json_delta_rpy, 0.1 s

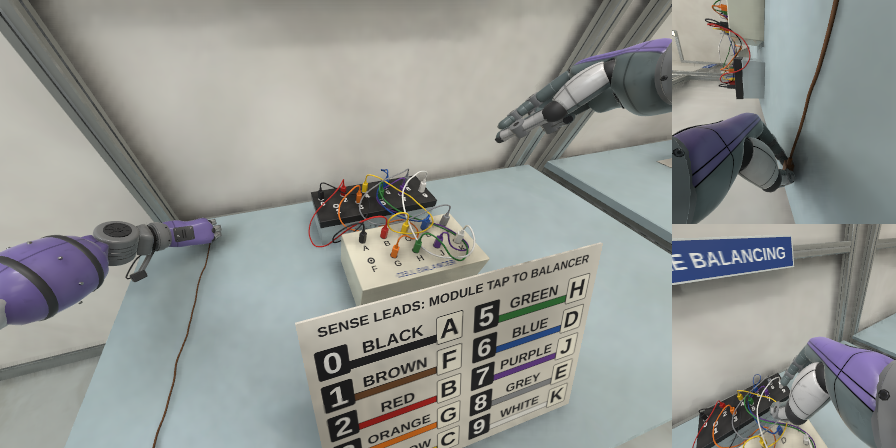R 470 -240 372, 32 56 -77, 87 -50 0, 15, tips 15 25 125, 15 68 126, 6 43 74, -10 40 66. L 598 361 13, 76 12 -64, -16 99 0, 0, tips 15 -37 125, 16 -59 125, 6 -44 70, -10 -40 61. Base. Head 0 46. Camera 149 0 508, 70 0 -72, 0 -100 0

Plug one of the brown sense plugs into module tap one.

{"left": {"middle": {"middle_x": 0.0, "middle_y": -0.1, "middle_z": -1.3}}}
